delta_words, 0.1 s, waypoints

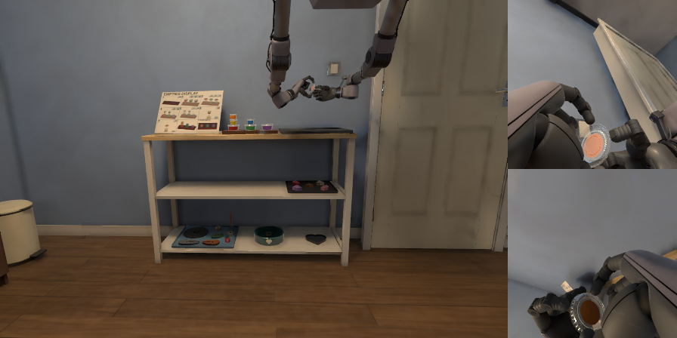R 341 -139 1615, -93 -19 -32, -36 21 91, 24, tips 15 20 109, 23 75 110, 5 44 67, -12 41 60, -27 39 54. L 345 -139 1619, 93 18 33, -9 96 -25, 33, tips 14 -15 111, 24 -80 113, 5 -45 63, -12 -43 56, -28 -40 51. Base. Camera 913, 0 20 98, 100 2 0

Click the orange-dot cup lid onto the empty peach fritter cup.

R tipright 1 close 15t502517495i499484494m500501499r500501499l500500500 L right 0 tipaway 0 open 4t500503502i500498502m500502509r500503509l501503507 B500500500
